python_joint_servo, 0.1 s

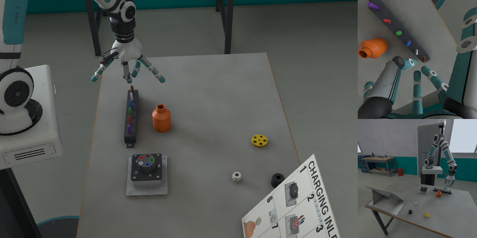R joints -36 20 125 0 36 -35, 405 248 134, 0 0 -100, 34 94 0, 18, tips 0 -17 147, 113 -37 129, 10 14 146, -10 14 146, -113 -37 129. Torso joints 705. Base. Camera 262 -932 1035, 18 70 -69, 96 -28 -3
arm.servo_j([-0.622, 0.344, 2.174, -0.001, 0.623, -0.602])
arm.gripper.move(0.018)
arm.move_thumb(0.000, -0.017, 0.147)
arm.move_index(0.113, -0.037, 0.129)
arm.move_middle(0.010, 0.014, 0.146)
arm.move_ring(-0.010, 0.014, 0.146)
arm.move_little(-0.113, -0.037, 0.129)
torso.move(0.705)
base.move(0.000, 0.000, 0.000)

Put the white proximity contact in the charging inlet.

arm.servo_j([-0.617, 0.420, 2.196, 0.003, 0.519, -0.603])
arm.move_index(0.113, -0.036, 0.129)
arm.move_little(-0.113, -0.036, 0.129)
